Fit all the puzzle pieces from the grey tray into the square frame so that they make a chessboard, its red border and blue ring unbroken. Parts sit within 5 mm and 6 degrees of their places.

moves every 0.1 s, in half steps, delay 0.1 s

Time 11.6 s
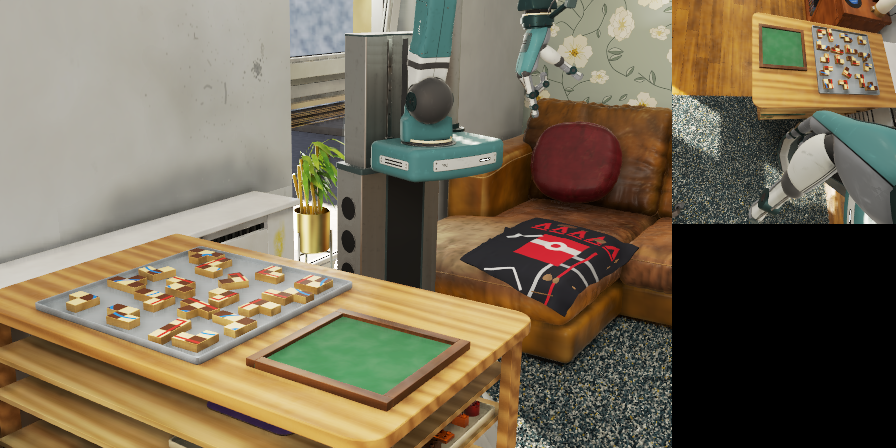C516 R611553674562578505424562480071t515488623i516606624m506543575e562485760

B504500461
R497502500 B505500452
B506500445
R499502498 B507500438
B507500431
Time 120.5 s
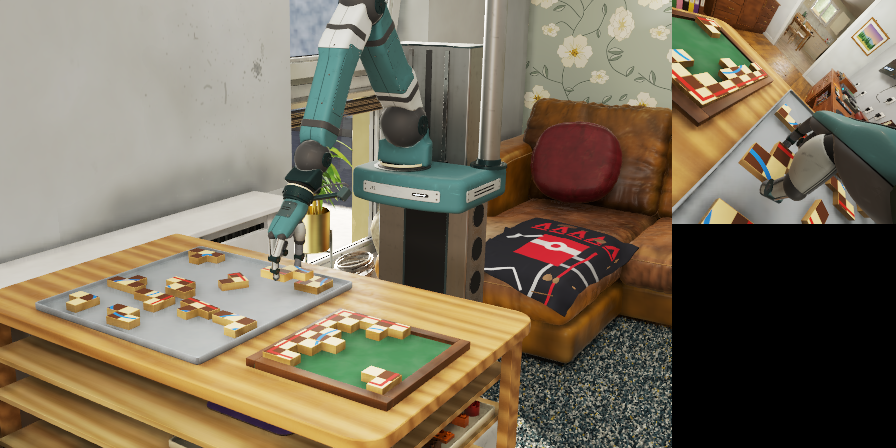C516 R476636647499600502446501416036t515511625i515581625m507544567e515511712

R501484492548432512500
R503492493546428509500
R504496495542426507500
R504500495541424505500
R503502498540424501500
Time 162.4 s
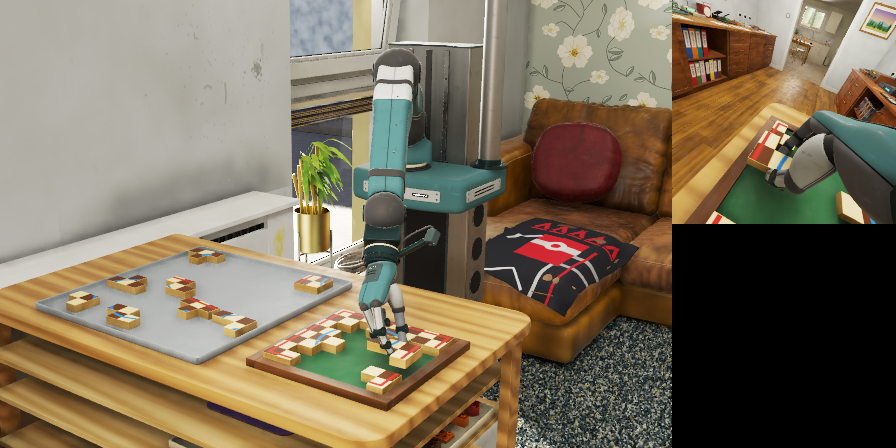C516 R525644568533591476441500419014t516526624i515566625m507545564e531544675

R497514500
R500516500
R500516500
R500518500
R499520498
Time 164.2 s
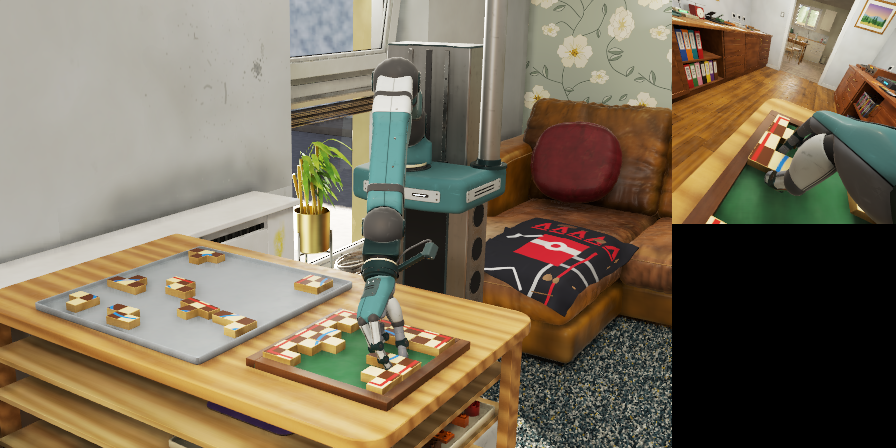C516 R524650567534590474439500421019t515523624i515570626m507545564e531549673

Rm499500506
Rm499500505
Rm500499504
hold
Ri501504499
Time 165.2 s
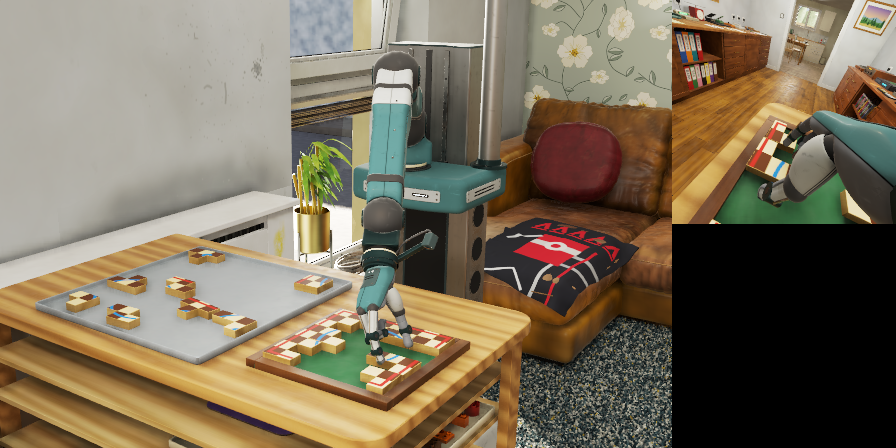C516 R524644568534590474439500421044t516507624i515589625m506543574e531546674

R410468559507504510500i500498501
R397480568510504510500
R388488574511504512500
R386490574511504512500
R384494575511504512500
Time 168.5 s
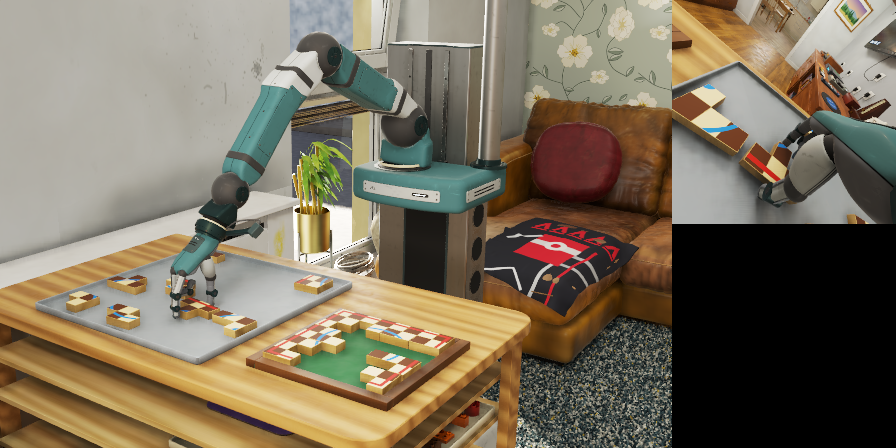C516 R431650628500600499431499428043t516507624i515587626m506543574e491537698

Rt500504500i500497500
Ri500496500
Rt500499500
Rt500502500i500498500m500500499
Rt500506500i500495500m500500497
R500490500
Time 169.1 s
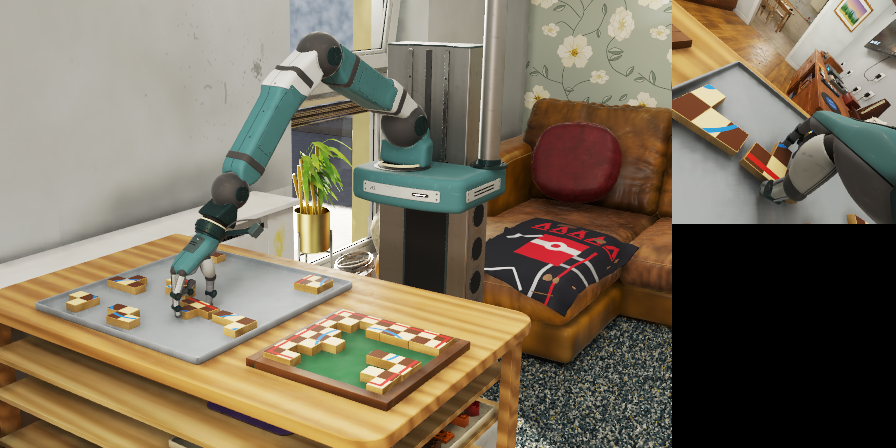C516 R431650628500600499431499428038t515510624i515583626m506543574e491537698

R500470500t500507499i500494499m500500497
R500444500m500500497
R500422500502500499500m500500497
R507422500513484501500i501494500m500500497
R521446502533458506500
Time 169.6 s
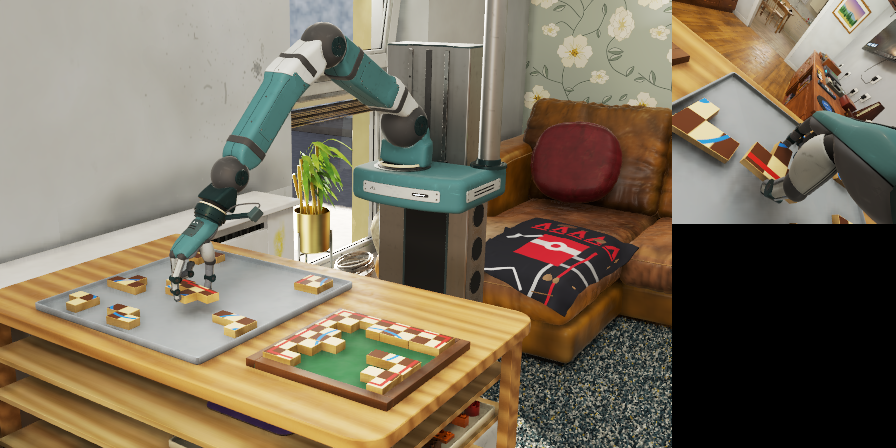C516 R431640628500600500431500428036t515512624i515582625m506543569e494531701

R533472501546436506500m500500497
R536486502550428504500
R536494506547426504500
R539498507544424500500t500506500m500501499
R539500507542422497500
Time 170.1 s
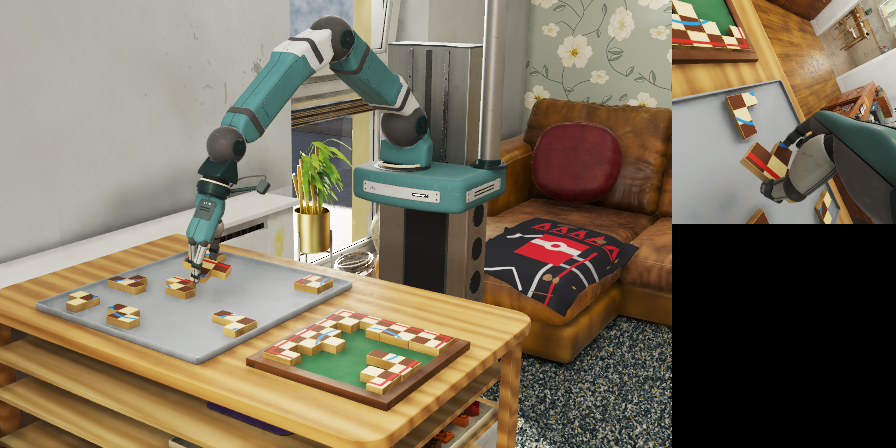C516 R438631631487594532474528407036t515512624i515583625m506543565e498529700

R537500508538420495500
R537502511536420492500
R538502512534420488500
R536502513531420485500
R536502516529420482500
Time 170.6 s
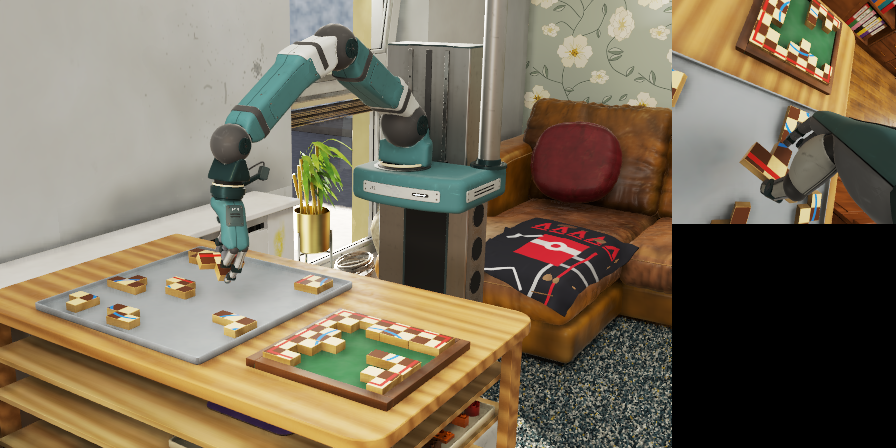C516 R447630634463582544539557427036t515512624i515583625m506544565e500534694

R536504516527418479500
R535504515524418475500
R533504516522420472500
R533504518520420469500
R530506518517422466500
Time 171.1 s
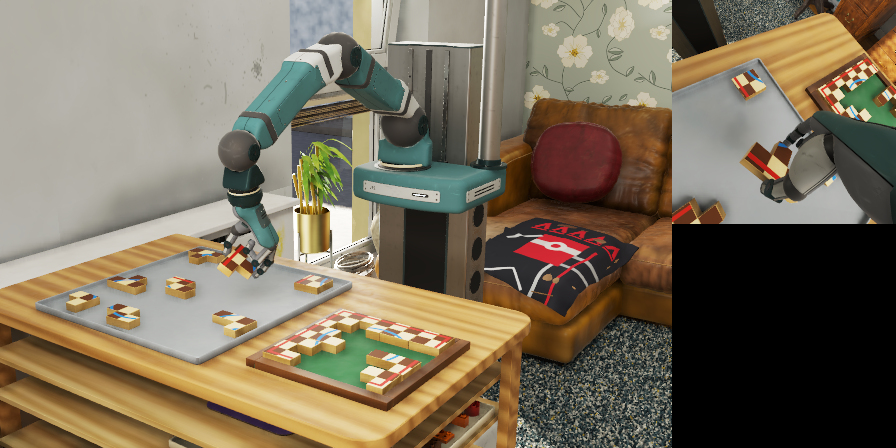C516 R456630637450582529583555487036t515512624i515583625m506544565e501538690

R530508518517424461500
R529508516516426457500
R528510515512428452500
R526524513510432451500
R524544513506440454500
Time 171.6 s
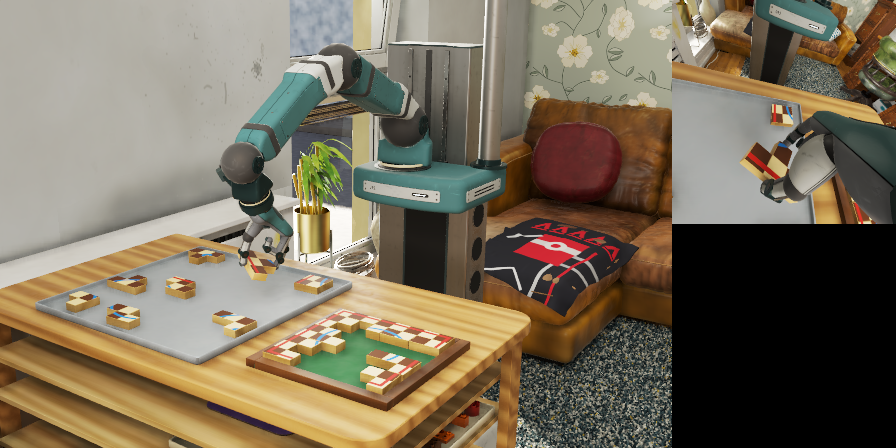C516 R464632641469594512583521551036t515512624i515583625m506544565e501543686

R519560509503458463500
R508572504502480482500
R503570500
R500554500
R502532499503506505500
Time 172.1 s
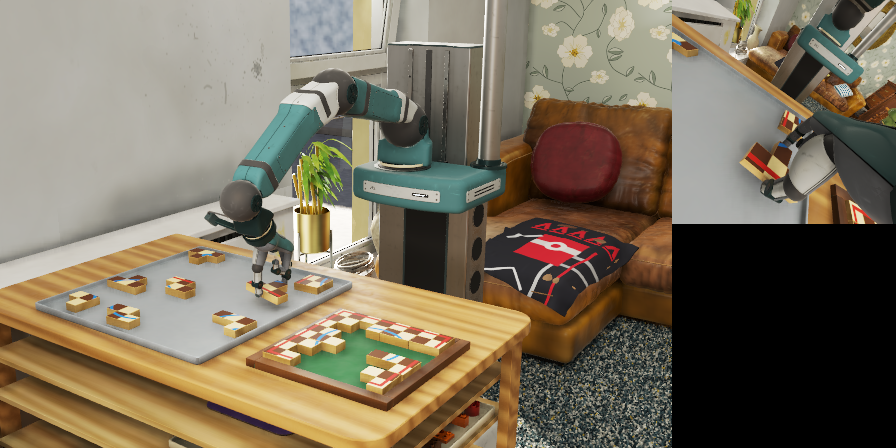C516 R468647643491599509566500575036t515512624i515583625m506544565e499556682

R500514497510518510500
R502506496517526517500
R501504494521532519500t502506500
R502504496523530518500
R502506496520524515500
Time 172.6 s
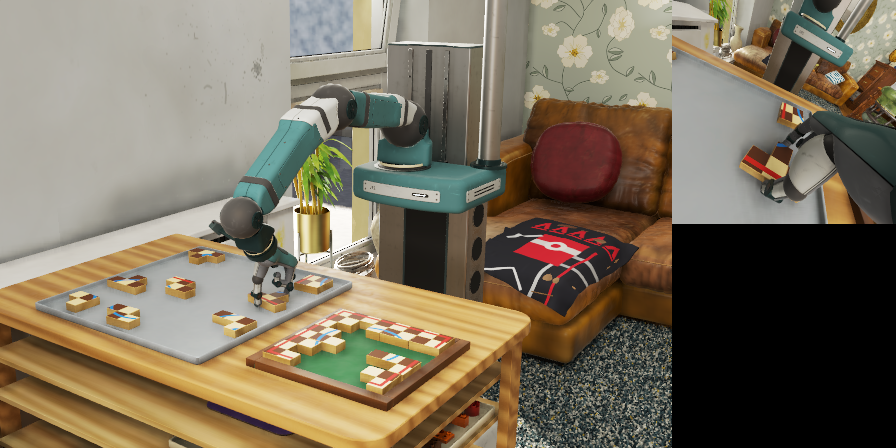C516 R468651642483596521577500563036t515512624i515583625m506544565e499564679

R500504497513516511500
hold
hold
hold
Rt500503500i500497500
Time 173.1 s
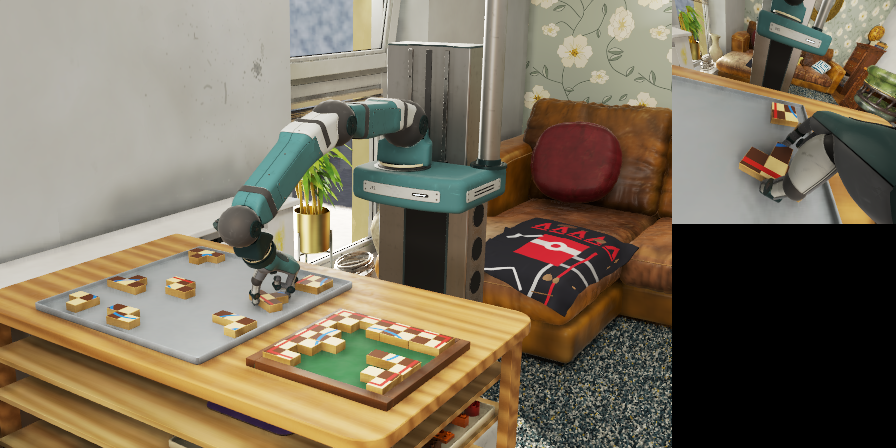C516 R468651642479592533585500553036t516512624i515583625m506544565e499571678

Rt499500500i501500500
Rt500498500i500502500
Rt500496500i500504500
hold
Rt500497500m500500502
Rm500499505
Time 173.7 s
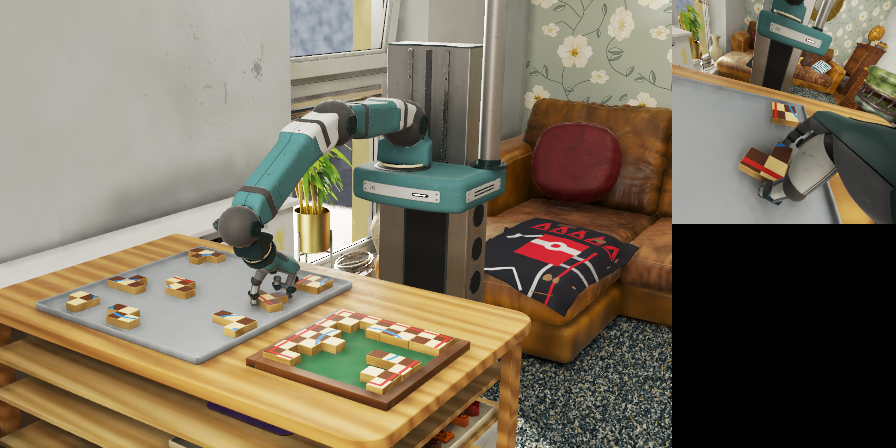C516 R468651642479592533585500553042t516508625i515587625m506544565e499570678

Rt499499500m500499507
R500490500t499499500m500500506
R500470500m500500504
R500444500
R500422500501504504500m500500501
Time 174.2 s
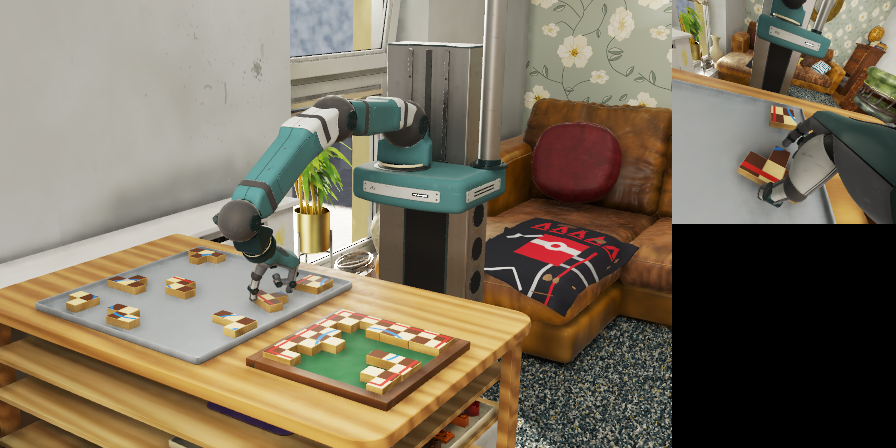C516 R468647642479592533585500553044t515506625i515587625m506543573e499568678

R502424499498516518500m500500501
R504450499496538540500
R504476499494556553500
R503490498489566557500
R502494499487570554500
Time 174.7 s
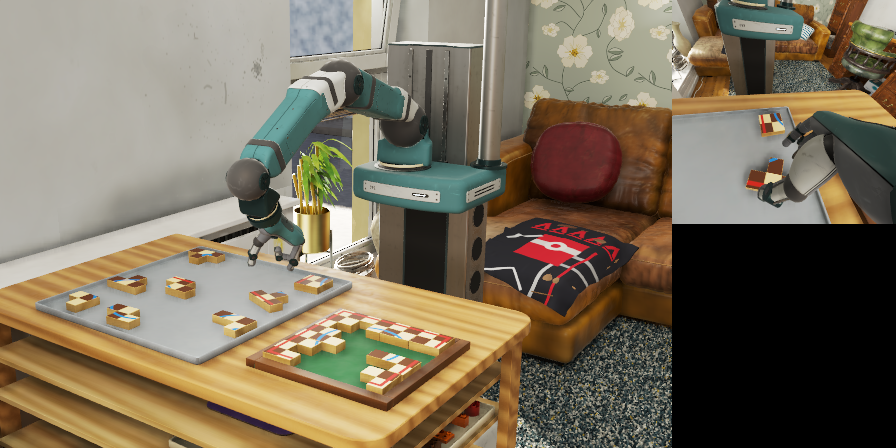C516 R469633642463585538592528526044t515506625i515587625m506543574e502550682

R500496500483572549500
R497498500481574543500
R494498499479576539500
R494498499477578533500
R494498499475578530500
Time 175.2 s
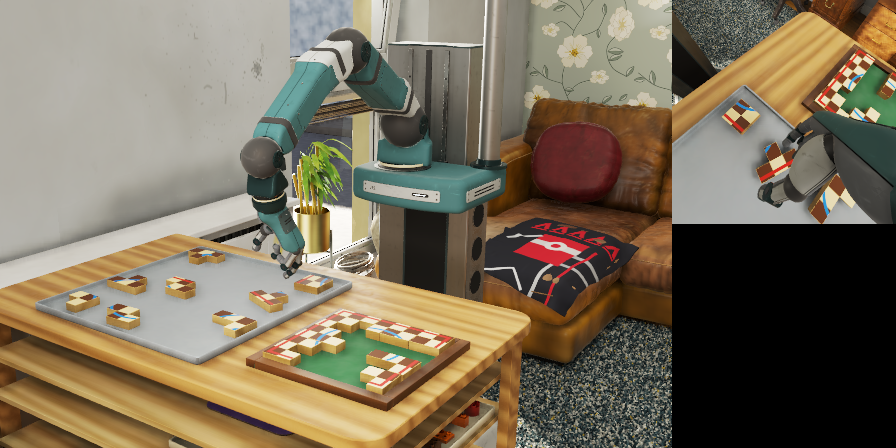C516 R469631642461576552570561463044t515506625i515587625m506543574e506535689

R496500501472578527500
R494500502471580521500
R494500502468580518500
R494500502466580514500
R495500503464580511500
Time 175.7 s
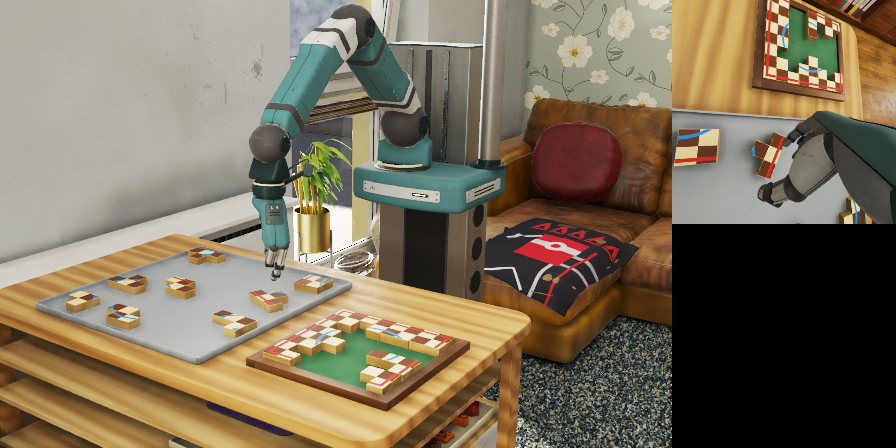C516 R468631642484584552513554417044t515506625i515587625m506543574e508523699

R495502506460578506500
R496504508458576503500
R496506508456576500500
R497508510453574496500
R497510510451572493500
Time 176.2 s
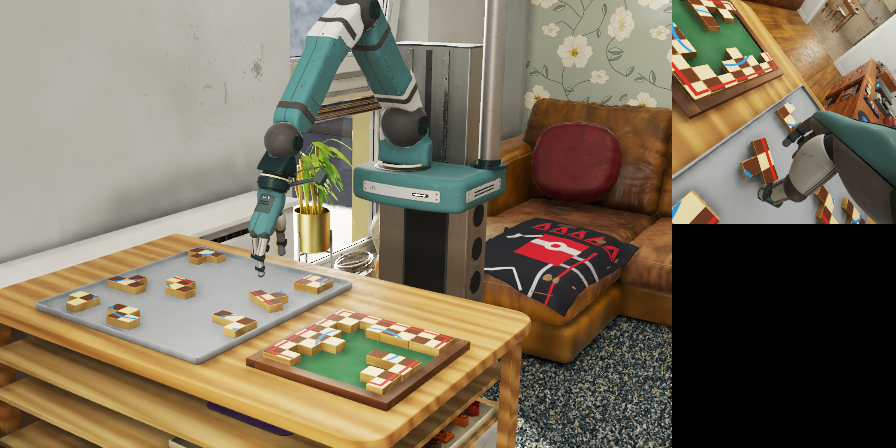C516 R468632643508598521450522416044t515506625i515587625m506543574e511514708

R498520511450568491500
R498536511451560490500
R499550508463542492500
R498556504482520496500
R498546501494506499500
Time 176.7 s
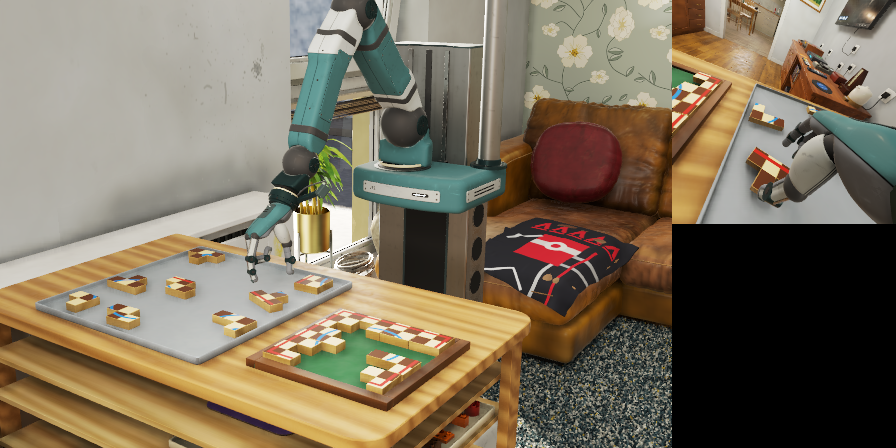C516 R468640643515596477416500446044t515506625i515587625m506543574e510514710

R500524500
hold
hold
R499510498
R497520500
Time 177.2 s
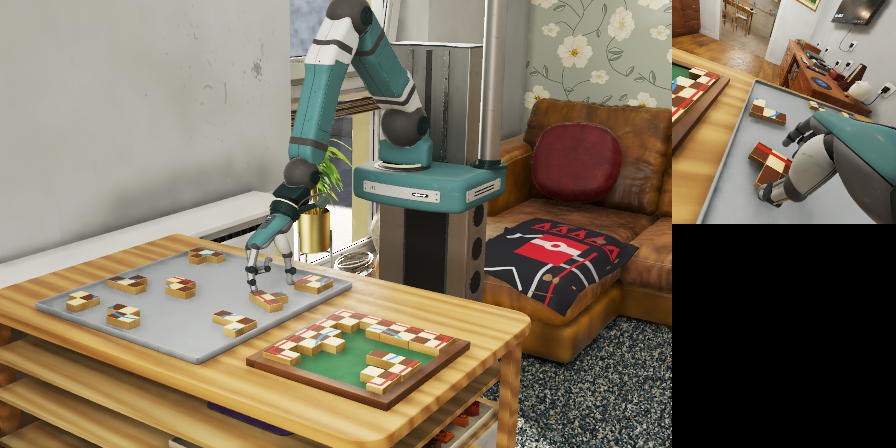C516 R468644643515596476415500447044t515506625i515587625m506543574e507517706

R497530500
R500530500
R500522500
hold
hold
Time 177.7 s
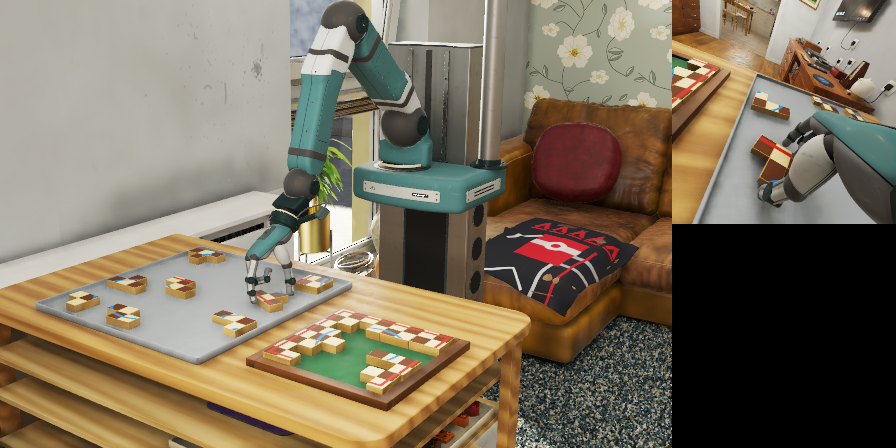C516 R468649643515596476415500447044t515506625i515587625m506543574e505521703

hold
Rt500504500i500495500
hold
Rt500504500i500495500
Rt500504500i500495500
Rt500499500i499500500
Rt500502500i500497500m500500499
Rt500506500i500494500m500500497
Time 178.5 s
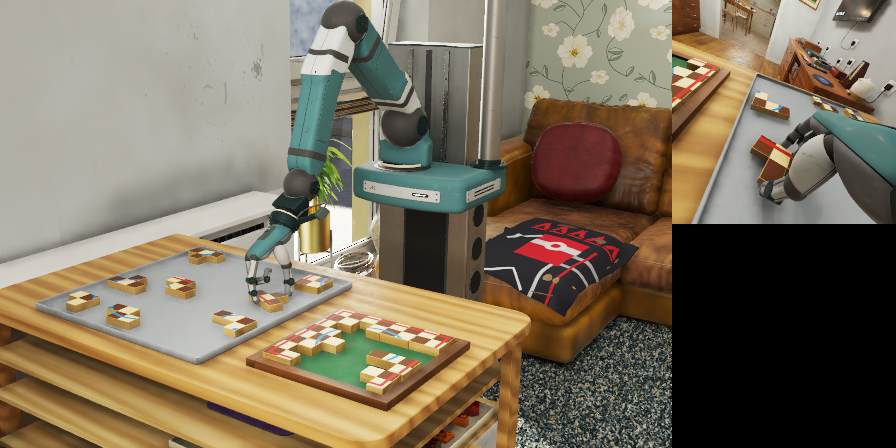C516 R468649643515596476415500447038t515510625i515582625m506543574e505521703

hold
R500490500t501507500i501493500m500500497
R500470500m500500497
R508452487500496500500t500507499m500500497
R518448463500492500500i500494499m500500497
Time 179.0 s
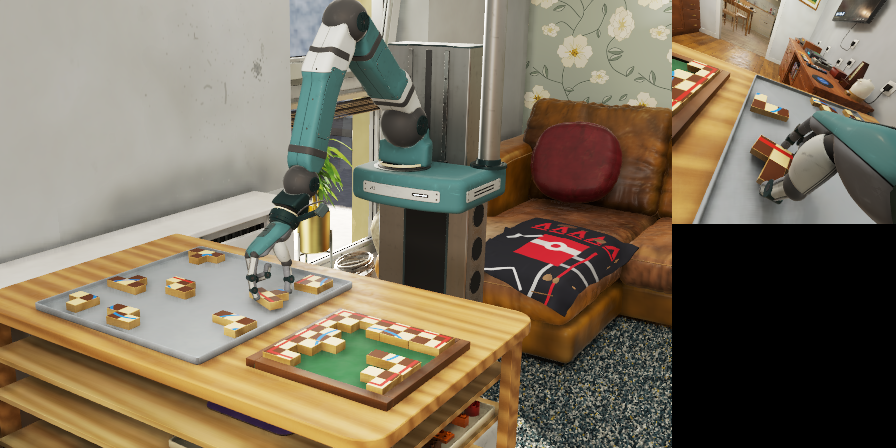C516 R468647643515596476415500447037t515510625i515580626m506543570e506519705

R529456430500488500500
R543470401499482498500t500507500m500500497
R552482383499480498500
R556488375499480498500
R557492373499482498500m500501499
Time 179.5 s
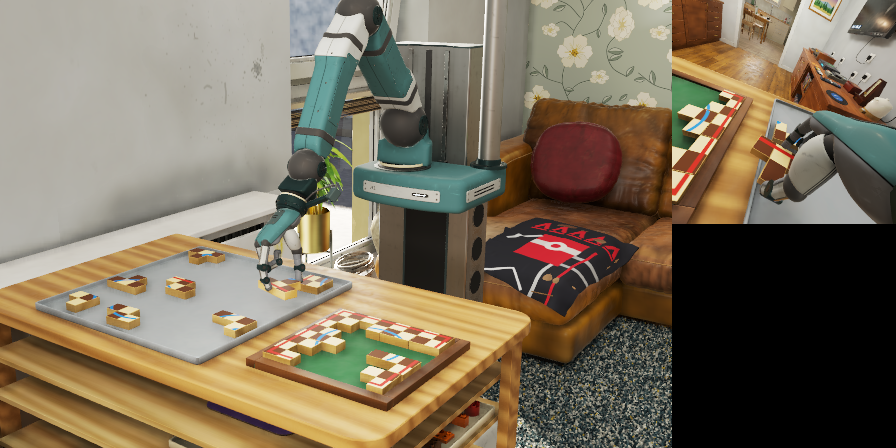C516 R476637625518596478422500437036t515510624i515581625m506543566e513518702

R557496373497482500500
R557500373497484500500
R557504373497484500500
R557508373497486500500
R557512373497486500500
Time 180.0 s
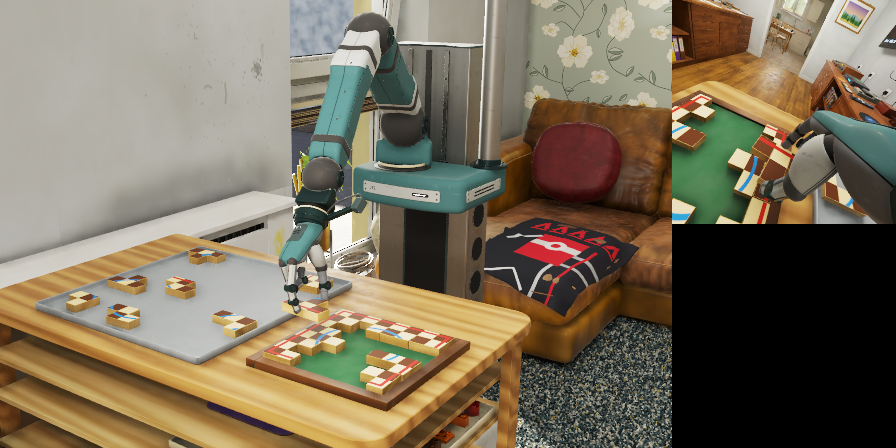C516 R490635593522595481433501426037t515511624i515581625m506544565e518529688

R557516376497488500500
R555522380496490498500
R546528399497492500500
R531534429497494500500
R517528461
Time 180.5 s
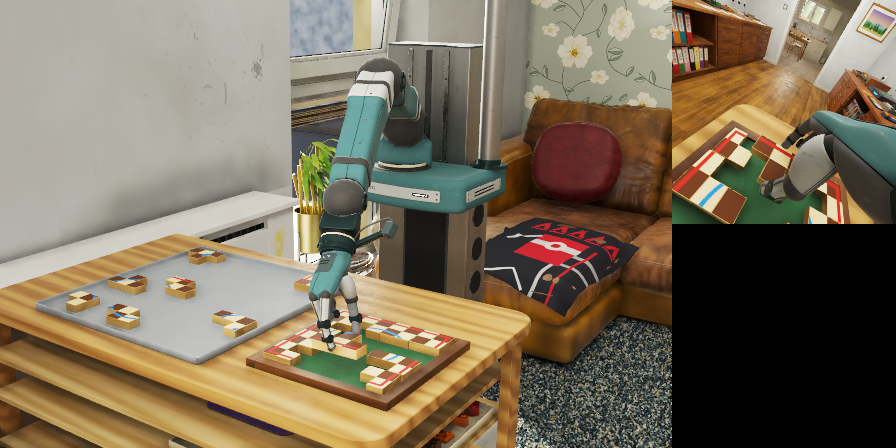C516 R504639562525595482441501419037t515511624i515581625m506544565e523551673

R507516485
hold
hold
hold
R496506498
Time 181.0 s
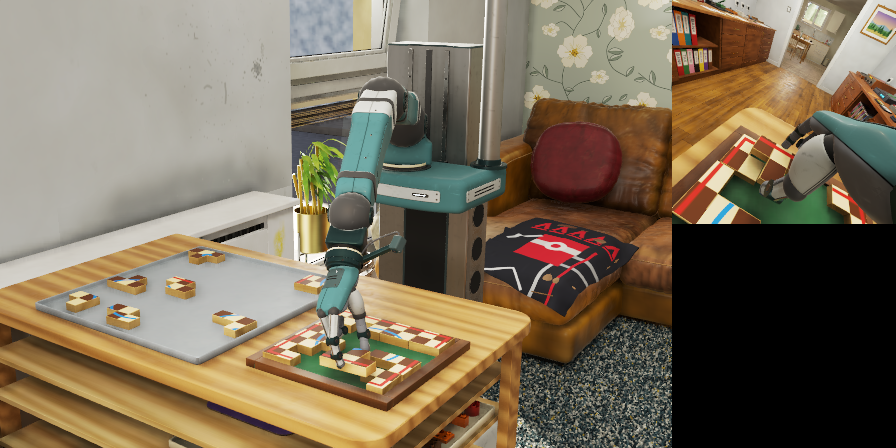C516 R506643557526595482442500418037t515511624i515581625m506544565e524558671

R495508496
R495510496
R499510498
R500512500
R500514500
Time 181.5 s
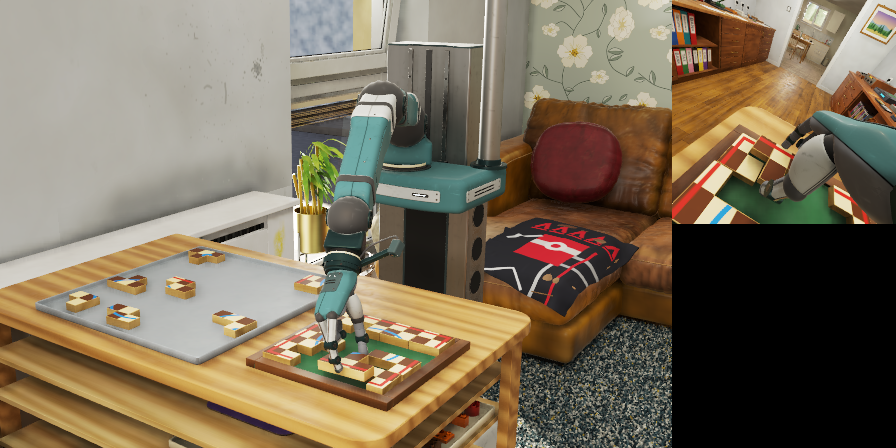C516 R506645557526595482442500418037t515511624i515581625m506544565e523560670

R501510502
R502508503
R501512502
R500518500
R502516499
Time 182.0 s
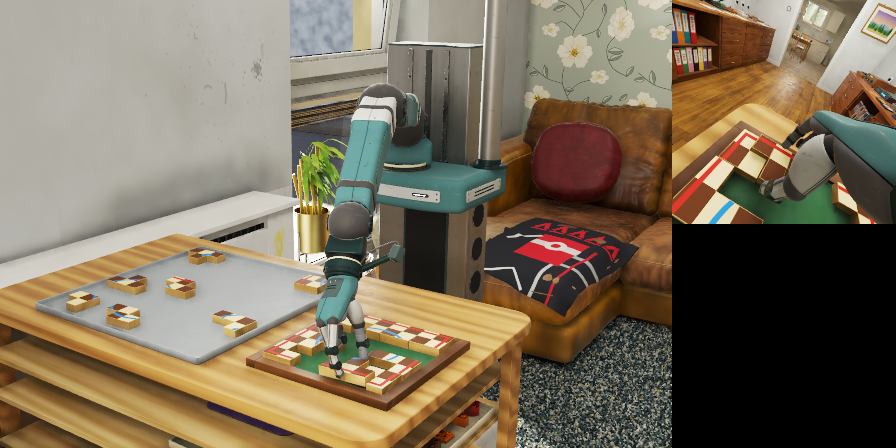C516 R506647557526595482442500418037t515511624i515581625m506544565e524561670

R502506496
hold
hold
hold
Rt500503500i501497500
Rt500499500i500500501
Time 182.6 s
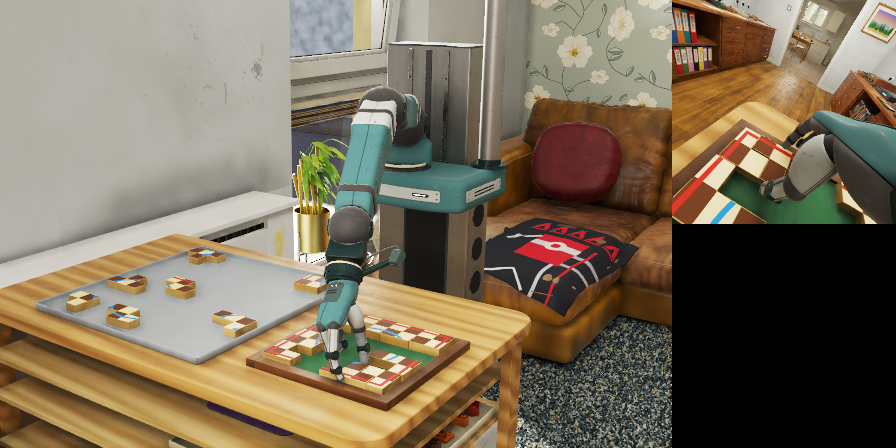C516 R506648557526595482442500418037t515510624i515580625m506544565e524563670

Rt500498500i500502500
Rt500496500i500504500
Rt500496500
Rt500498500i500504500m500500502
Rm500499505
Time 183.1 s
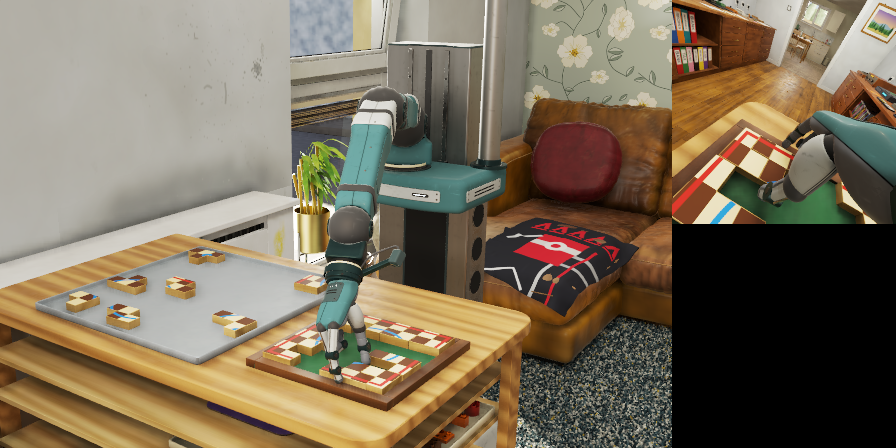C516 R506648557526595482442500418044t515506625i515585626m506544565e524563670

Rt500501500m500499507
R500494500m500500506
R500480500m500500504
R500470500
R500468500m500500502
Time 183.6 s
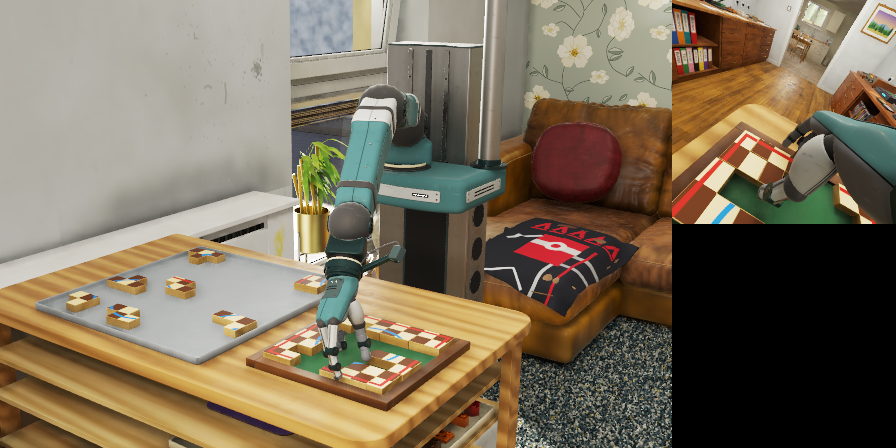C516 R506646557526595482442500418043t515507625i515587626m506543573e524562670

R501478502
R500490500
R500498500
hold
hold
R482486520501500502500t500511500i500489500
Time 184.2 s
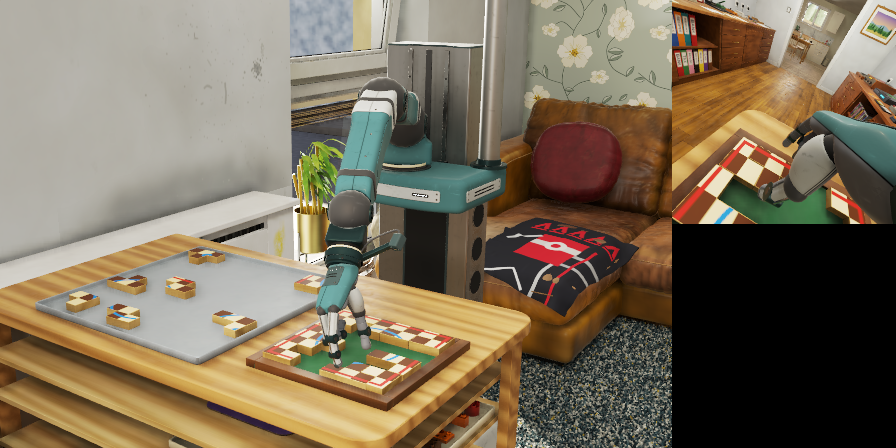C516 R506642557526595482442500418043t515507625i515587626m506544574e524558671

R460470543503500505500
R435466571506502508500t500510500i500489500
R419478587507502510500t500507500i500494500
R412488594508502511500t500502500
R409494596510500510500t500503500
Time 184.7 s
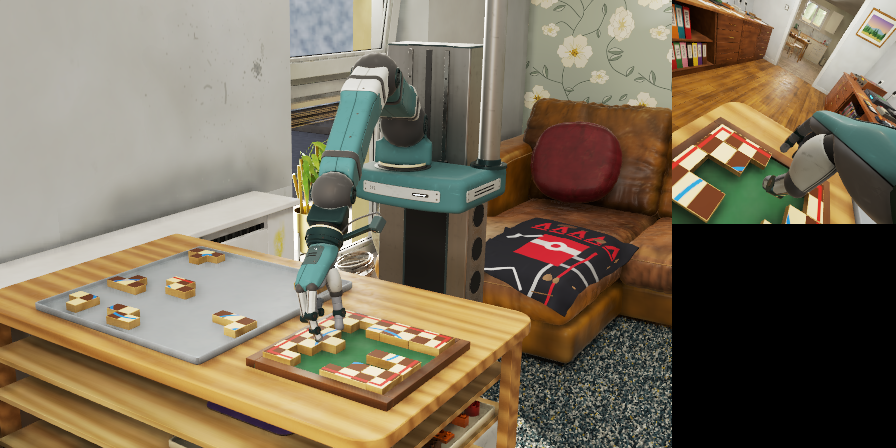C516 R495636569521596484442499419025t515519625i515574626m506544574e519545677

R409500599511502512500i500496499
R407506598510502510500t501506499i501492499m500500498
R409510596510502510500t500501500i501500500m499500500
R409516596510502510500i500503500
R411524595508502511500m500500501
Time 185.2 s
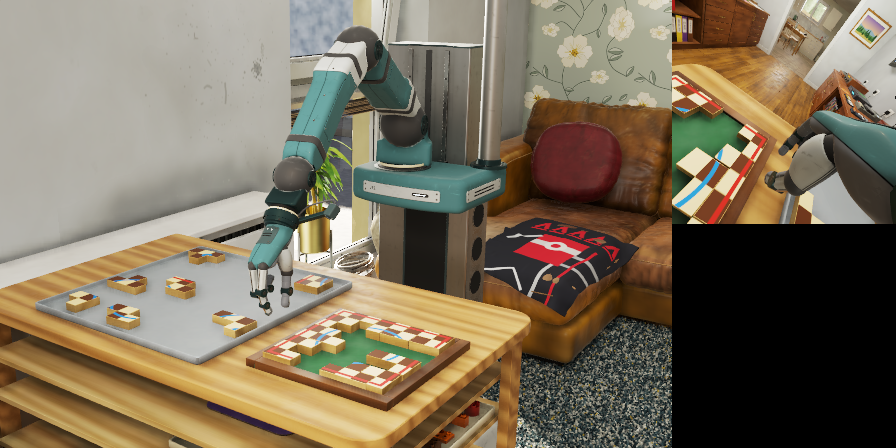C516 R471636594511599491440500420017t515523624i516568625m506543573e511533688

R416532586508502511500
R439540566507502507500
R462540539505502504500
R481528518
hold
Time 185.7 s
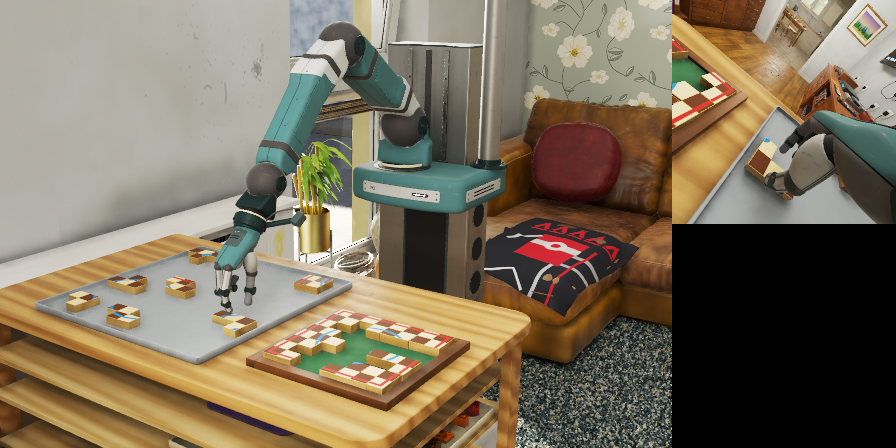C516 R454644613504600497439500421021t515522625i515572625m506543574e503532693

hold
hold
R500510500
R500520500
R500530500
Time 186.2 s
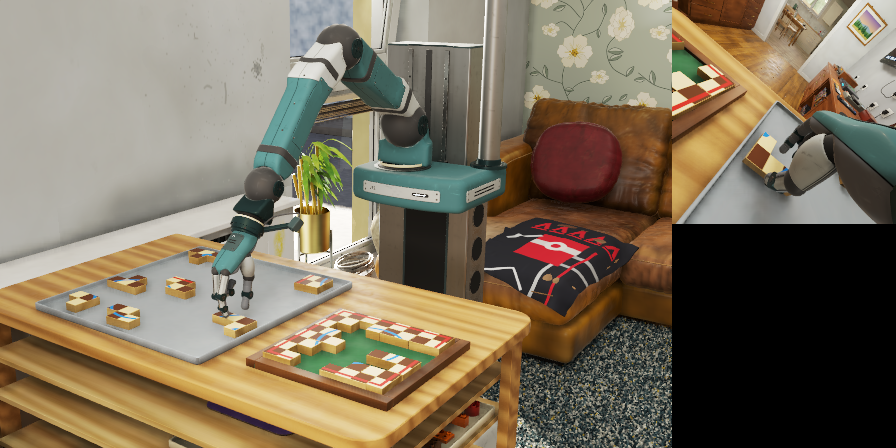C516 R453646614504600497439500421021t515522625i515572625m506543574e502533693

R500532500
R500522500
hold
hold
hold
Rt500507500i500496501
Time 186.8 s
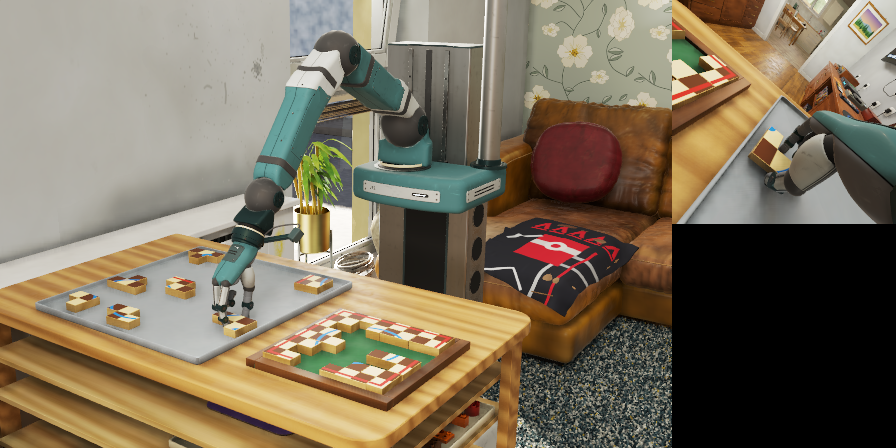C516 R453650614504600497439500421021t515522625i515572625m506543574e501536691

hold
Rt500506500i500495500
Ri500493500
Rt500503499i500495499
Rt501508498i501492498m500500497
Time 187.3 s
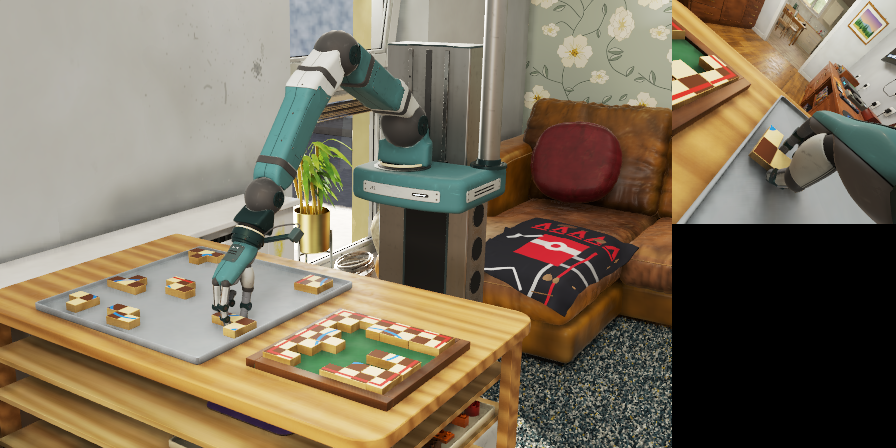C516 R453650614504600497439500421014t515527625i515568626m506543574e501536691

R500490500
R500470500t501509498i501492498m500500497
R500446500m500500497
R500424500t500508498m500500497
R502426503511486505500
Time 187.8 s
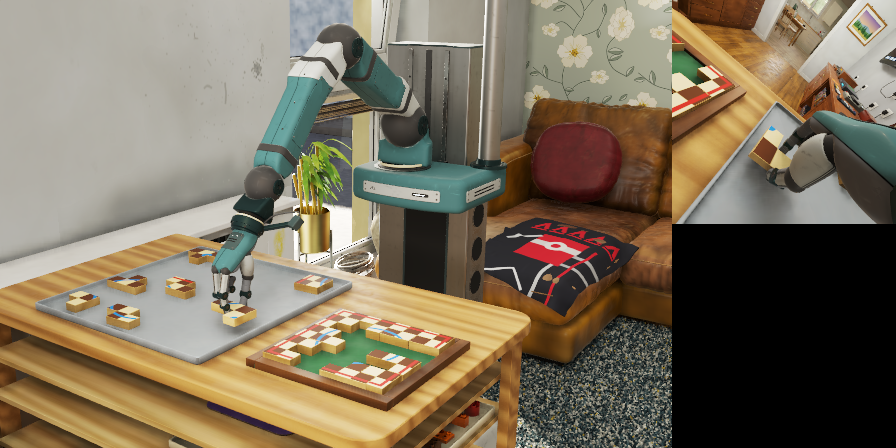C516 R453643614504600497439500421013t515527625i515567626m506544570e502533693

R506444508530460511500m500500497
R511470512545440515500
R515484514548430512500m500500497
R514492517547428511500
R514496520545426508500
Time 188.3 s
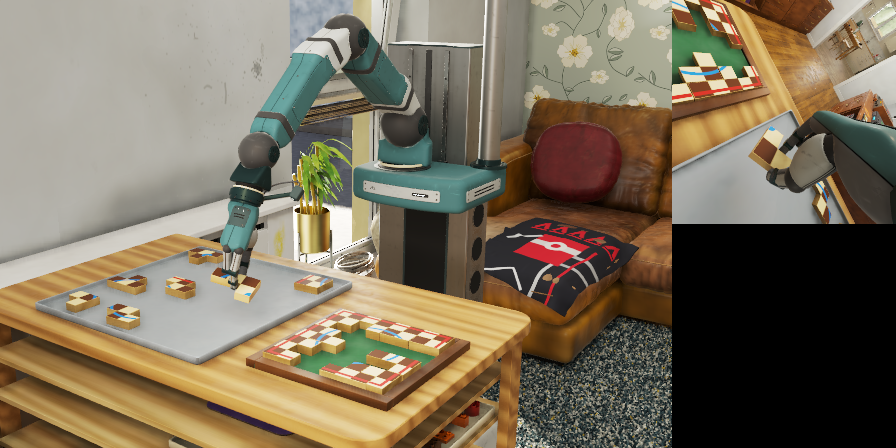C516 R455631618489596526476522406013t515528624i515567626m506544566e505528695

R514500520542424504500
R514502520542422500500
R515502521539422497500
R515502524534422493500
R513502525532422490500
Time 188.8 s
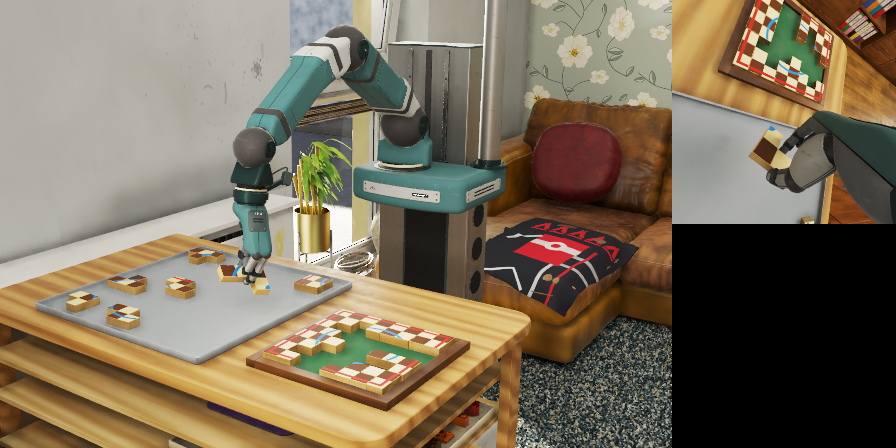C516 R458630624463583541537554425013t515528624i515567626m506544565e505533691

R511502526531422485500
R511504526529420482500
R510504527525422477500
R508504529525422473500
R508506529522422469500
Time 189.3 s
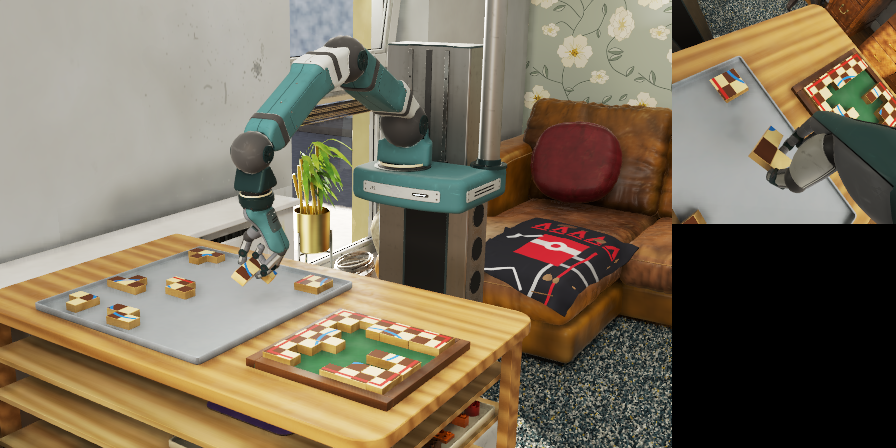C516 R460630630449581530580557482013t515528624i515567626m506544565e504539687

R508506529519424464500
R508506529518426460500
R504508527515428455500
R502512528512430452500
R501524526510438451500
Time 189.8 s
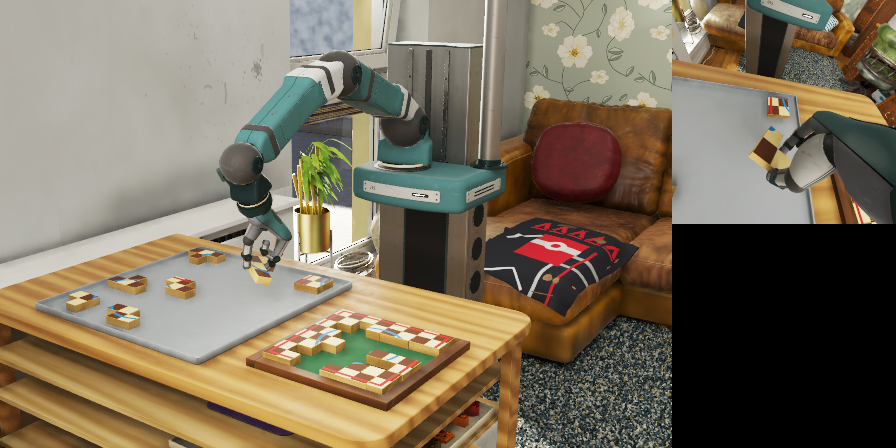C516 R462632637466593513585525547013t515528624i515567626m506544565e501546685

R502544520506448454500
R502564513505462465500
R502574506502482482500
R501566502
R502550499
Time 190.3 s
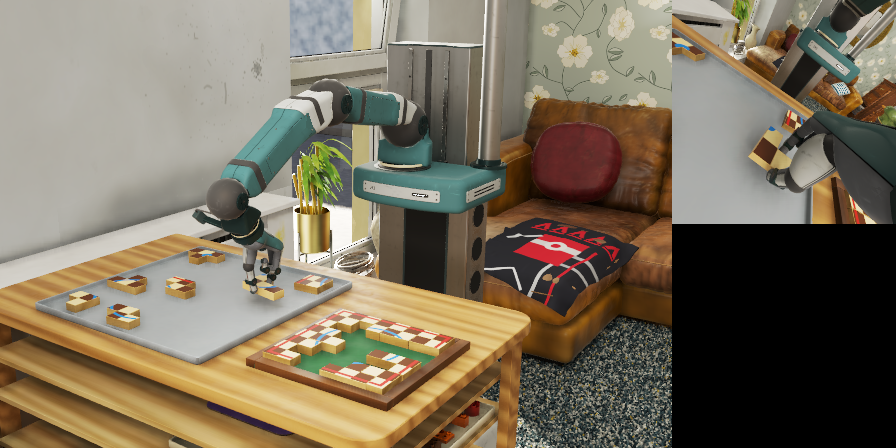C516 R463645641491599509568499574013t515528624i515567626m506544565e496560682

R502530499505508507500
R502516496512522514500
R501506494518528519500
R502506496520528518500
R503506498514520512500
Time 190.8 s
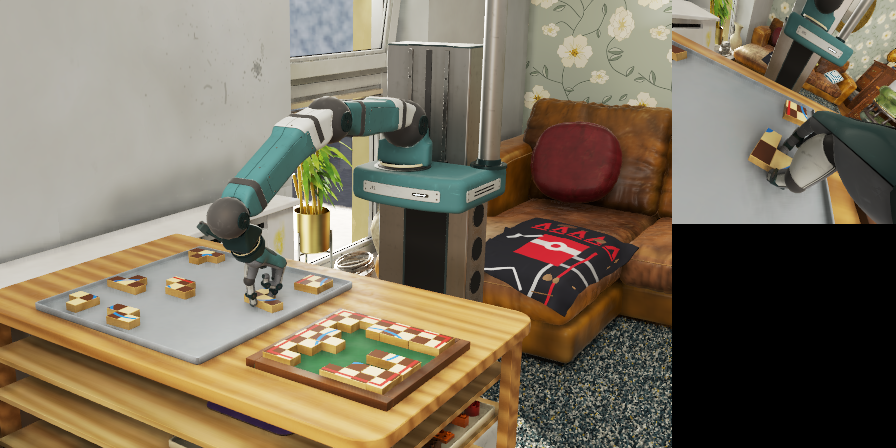C516 R463651640484597520578500563013t514528624i515567626m506544565e496569680

R502504499507510507500
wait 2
Rt502509498m500501499
Rt501504499i500496499
Rt499500500i500499500m500499500
Rt500498500i500502500m500499501
Rt500496500i500504500
